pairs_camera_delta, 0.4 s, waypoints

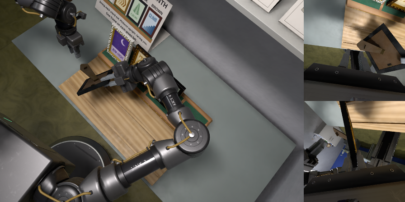R -186 -78 934, -86 16 48, 37 85 37, 15. L -320 -202 966, -7 51 86, 71 63 -31, 26. Base. Camera 1108, 8 -33 -94

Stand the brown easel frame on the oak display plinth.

R: position x=+87 y=+69 z=-26 rotation rx=-11.5 ry=-1.4 rz=+11.7 grip=-15 | L: position x=+1 y=-4 z=-8 rotation rx=+0.1 ry=-0.1 rz=+0.1 | base forward=+0 left=+0 turn_left=+0.0
